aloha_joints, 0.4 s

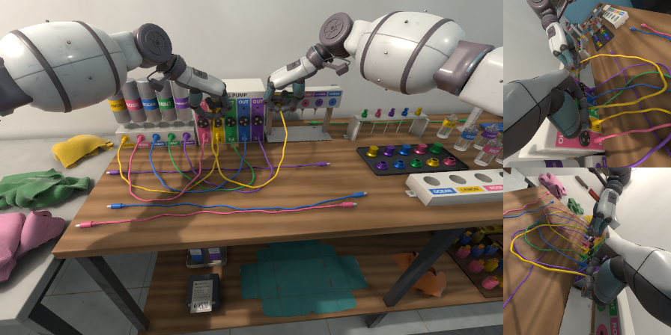R joints 130 37 -90 66 123 -62 -64, 937 -152 937, 19 6 -98, 12 99 9, 0, tips 25 49 134, 28 68 136, 9 54 89. L joints 128 34 -89 76 110 -53 -47, 922 56 928, 25 -4 -97, -19 98 -9, 0, tips 22 -49 133, 27 -67 137, 9 -54 88. Torso joints 286. Base. Head -5 38. Camera 262 -7 1247, 78 -6 -62, -8 -100 0
[2.241, 0.594, -1.545, 1.323, 1.917, -0.925, -0.818, 0.00, 0.022, -0.049, 0.133, 0.027, -0.067, 0.137, 0.009, -0.054, 0.088, 2.264, 0.640, -1.568, 1.154, 2.141, -1.089, -1.110, 0.00, 0.025, 0.049, 0.134, 0.028, 0.068, 0.136, 0.009, 0.054, 0.089, 0.286, 0.000, 0.000, 0.000, -0.080, 0.666]

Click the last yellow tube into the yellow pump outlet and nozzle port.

[2.234, 0.580, -1.536, 1.291, 1.925, -0.936, -0.838, 0.00, 0.025, -0.058, 0.129, 0.029, -0.058, 0.131, 0.009, -0.054, 0.085, 2.263, 0.634, -1.567, 1.141, 2.143, -1.092, -1.114, 0.00, 0.025, 0.054, 0.131, 0.028, 0.064, 0.134, 0.009, 0.055, 0.088, 0.286, 0.000, 0.000, 0.000, -0.079, 0.666]
